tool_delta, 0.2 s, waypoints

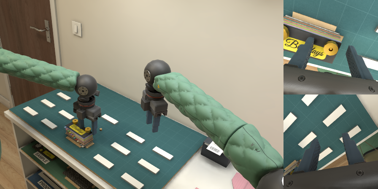R 75 591 784, 0 100 0, 39 0 -92, 42. L -183 723 907, 0 100 0, 84 0 -54, 60. Camera 1606, 3 51 86, 100 -6 0

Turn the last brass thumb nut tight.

R500500500 L500500495500500500500
